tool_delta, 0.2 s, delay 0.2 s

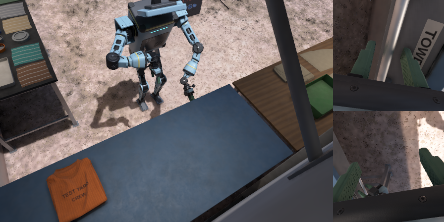R -7 1390 1253, 9 98 -15, -50 17 85, 90. L 339 1609 1189, 44 53 -73, 27 -85 -45, 40. Base. Camera 2323, 5 83 56, 100 -6 0

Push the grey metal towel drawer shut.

R500500500500500500500 L501501463500500500500 B500500500
